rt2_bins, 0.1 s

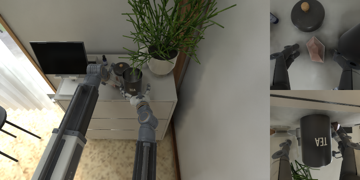R 651 432 792, 47 82 -34, -87 50 1, 126, tips 0 -75 146, 12 74 147, -12 74 147. L 621 583 742, 44 21 -87, 26 -96 -10, 84, tips 0 51 146, 12 -51 147, -12 -51 147. Camera 324 67 1454, 39 44 -81, 73 -69 -2

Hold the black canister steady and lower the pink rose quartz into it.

0 128 128 128 128 128 128 0 128 128 128 128 128 128 128 128 128 128 128 128 128 128 128 235 128 108 124 128 137 129 128 138 129
